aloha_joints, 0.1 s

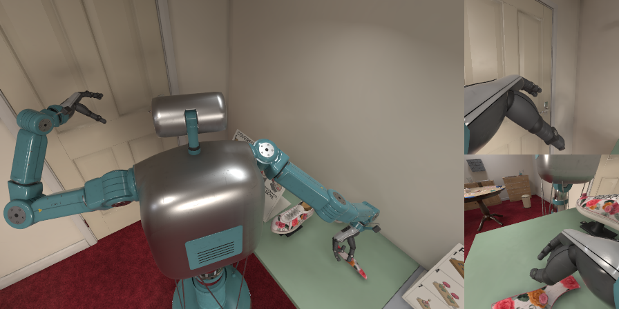R joints -55 35 51 52 73 -107 -127, -230 -530 47, -65 22 -73, 45 88 -14, 12, tips 15 27 124, 16 66 125, 6 44 74. L joints 34 68 24 126 99 -68 52, 397 275 563, 28 -76 -59, -91 -2 -41, 96, tips 15 12 123, 21 -106 124, 4 -106 125. Torso joints 349. Base. Camera -525 97 1038, 71 -27 -65, -34 -94 2
[0.599, 1.187, 0.415, 2.204, 1.722, -1.184, 0.905, 1.00, 0.015, 0.012, 0.123, 0.021, -0.106, 0.124, 0.004, -0.106, 0.125, -0.966, 0.605, 0.893, 0.909, 1.270, -1.865, -2.223, 0.13, 0.015, 0.027, 0.124, 0.016, 0.066, 0.125, 0.006, 0.044, 0.074, 0.349, 0.000, 0.000, 0.000]

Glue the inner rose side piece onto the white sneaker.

[0.597, 1.185, 0.416, 2.204, 1.721, -1.184, 0.904, 1.00, 0.015, 0.012, 0.123, 0.021, -0.106, 0.124, 0.004, -0.106, 0.125, -1.010, 0.627, 0.833, 1.002, 1.266, -1.854, -2.272, 0.13, 0.015, 0.027, 0.124, 0.015, 0.066, 0.125, 0.006, 0.044, 0.074, 0.349, 0.000, 0.000, 0.000]
